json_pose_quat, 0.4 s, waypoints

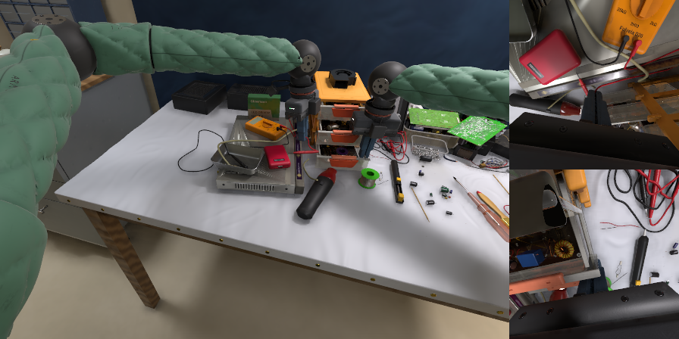R 807 -106 798, 0 0 -100, 18 -98 0, 2. L 791 73 835, -3 -13 -99, 95 -31 1, 1. Camera 145 25 1232, 74 22 -64, 28 -96 0
{"right": {"position": [0.807, -0.106, 0.798], "rotation": [0.001, -0.996, -0.092, -0.001], "gripper": 0.002}, "left": {"position": [0.791, 0.073, 0.835], "rotation": [0.042, 0.807, 0.587, -0.049], "gripper": 0.001}}

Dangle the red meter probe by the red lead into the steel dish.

{"right": {"position": [0.807, -0.108, 0.797], "rotation": [0.000, -0.996, -0.091, 0.000], "gripper": 0.000}, "left": {"position": [0.783, 0.057, 0.849], "rotation": [0.011, 0.732, 0.681, -0.009], "gripper": 0.000}}
